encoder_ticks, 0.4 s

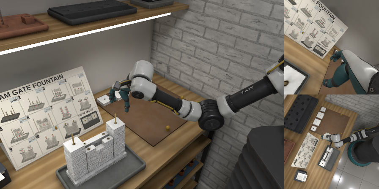R joints 35 13 85 -15 -93 43, 561 -400 988, 1 0 -100, 62 -79 1, 74, tips 15 2 124, 24 91 126, 6 91 125, -10 41 65, -21 39 60. Torso joints 390. Base. Camera 591 382 1575, -13 -82 -56, -99 12 6
2450,2199,3016,1874,988,2532,74,15,2,124,24,91,126,6,91,125,-10,41,65,-21,39,60,390,0,0,2048

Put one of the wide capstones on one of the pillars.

2446,2192,3033,1864,978,2530,74,15,2,124,24,91,126,6,91,125,-10,41,66,-21,39,60,390,57,-68,2077
